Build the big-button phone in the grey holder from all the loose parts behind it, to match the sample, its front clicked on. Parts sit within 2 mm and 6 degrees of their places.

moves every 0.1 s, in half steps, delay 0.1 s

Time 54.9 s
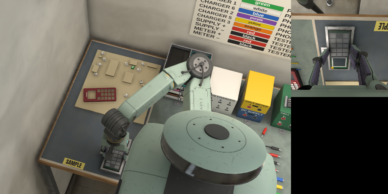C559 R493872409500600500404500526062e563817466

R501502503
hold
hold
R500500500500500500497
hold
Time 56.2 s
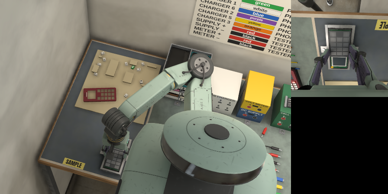C559 R493872410500600500403500526056e564817466

hold
R500500500500500500495
hold
hold
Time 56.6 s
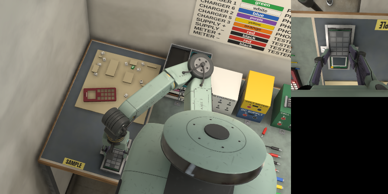C559 R493872410500600500403500526055e564817466

hold
R500498500
R500494500
R500492500
R500490500500502500500
R503492499500510500500
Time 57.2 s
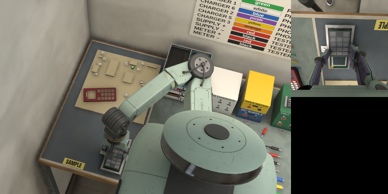C559 R493871410500600500403500526055e564817466

R504492497500522500500
R506496497500538500500
R507496495500556500500
R511498492500572500500
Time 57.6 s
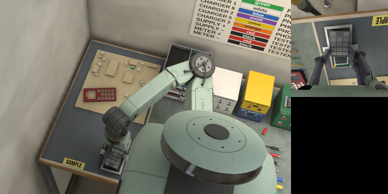C559 R494870409500600500408500540055e565814465

R512500490499584502500
R511500488499590502500
R507500486498592499500
R505500482498592499500e496472491
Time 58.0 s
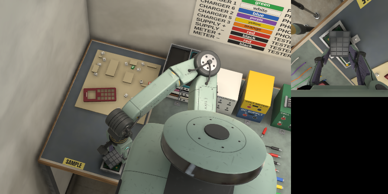C559 R496870407499600500445499584055e568806463

R502500483500592500500e490496502
R500500482500590500500e485502503
R498500483500590500500e483502502
R495500484500590500500e481500501
